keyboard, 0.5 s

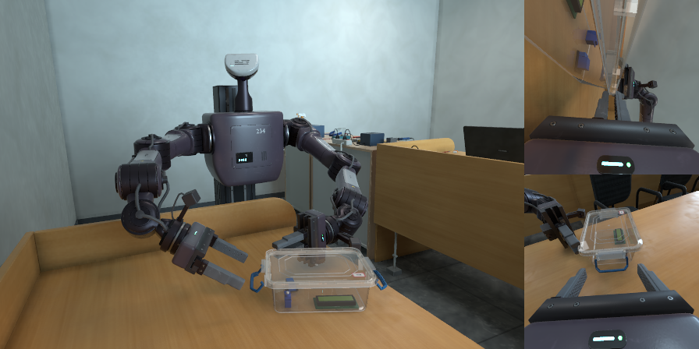R -53 311 605, 86 50 -1, -1 0 -100, 94. L 29 310 685, -82 7 -57, -5 -100 -5, 10. Camera 1123, -1 20 98, 100 3 0

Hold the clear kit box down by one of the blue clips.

R> d32 f19 s1 L> x10
